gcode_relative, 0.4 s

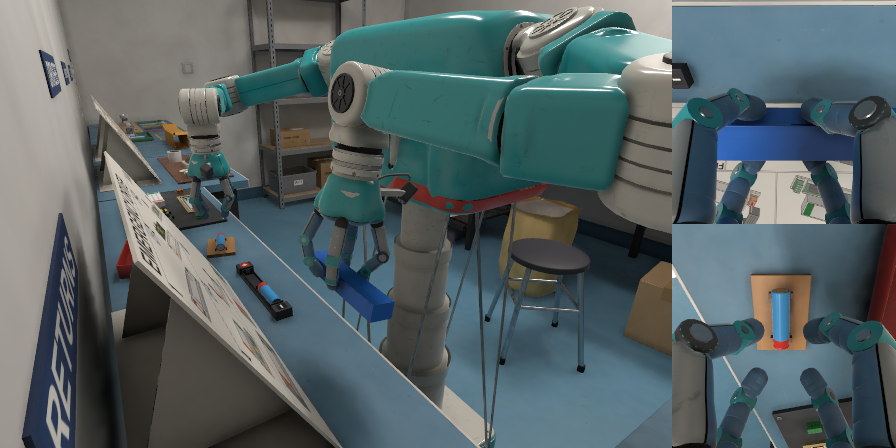R 388 -229 95, -1 -1 -100, 50 -87 0, 40, tips 0 -27 123, 27 0 122, 0 27 122, -26 0 123. L 338 212 133, 17 -2 -98, -70 70 -14, 37, tips 0 25 122, 26 0 122, 0 -26 122, -26 0 122. Base. Camera 562 598 373, -46 -81 -36, -87 50 -1

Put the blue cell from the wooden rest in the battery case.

T1 G91 G1 X-4.7 Y-7.4 Z-41.4 A0.0 B0.0 C0.0 S40.7
T1 M100 (thumb) 0.0 0.4 0.4
T1 M100 (index) -1.1 0.0 0.1
T1 M100 (middle) 0.0 -1.1 0.1
T1 M100 (ring) 0.6 0.0 0.1
T2 G91 G1 X0.0 Y0.0 Z0.0 A0.0 B0.0 C0.0 S21.8
T2 M100 (middle) 0.0 0.0 -1.0
